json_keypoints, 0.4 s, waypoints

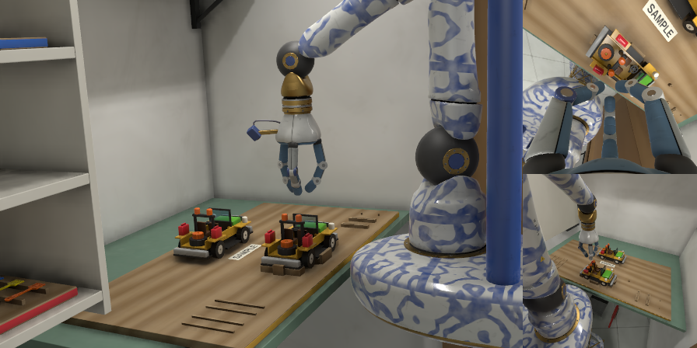R 347 24 181, 1 0 -100, 15 -99 0, 19, tips 0 -17 147, 16 9 147, -15 9 147. Base. Camera -203 1212 471, 46 -86 -20, -89 -46 -6
{"arm": {"points": [345.7, 23.5, 301.0, 344.1, 43.2, 181.0, 350.1, 4.5, 181.0], "thumb": [0.0, -17.4, 146.7], "index": [15.9, 8.6, 146.9], "middle": [-15.0, 8.5, 146.6]}, "base": [0.0, 0.0, 0.000]}

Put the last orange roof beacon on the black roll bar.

{"arm": {"points": [315.9, 24.1, 348.0, 313.9, 43.7, 228.0, 319.8, 5.0, 228.0], "thumb": [0.0, -16.9, 146.4], "index": [15.1, 8.4, 146.9], "middle": [-15.4, 8.6, 146.7]}, "base": [0.1, 0.1, 0.000]}
